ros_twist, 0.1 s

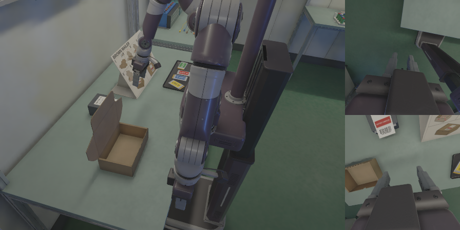R 416 -137 1021, 17 -1 -99, -6 -100 0, 75. L 56 453 1067, 0 2 -100, -1 -100 -2, 30. Base. Camera 41 770 1679, 15 -72 -68, -96 -26 6

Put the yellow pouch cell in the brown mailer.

right_twist: {linear: {x: 0.003, y: -0.007, z: -0.002}, angular: {x: 0.00, y: 0.00, z: 0.00}}
right_gripper: {position: 0.075}
left_twist: {linear: {x: 0.004, y: -0.007, z: 0.003}, angular: {x: 0.00, y: 0.00, z: 0.00}}
left_gripper: {position: 0.030}
cmd_vel: {linear: {x: 0.137, y: -0.175}, angular: {z: -0.03}}
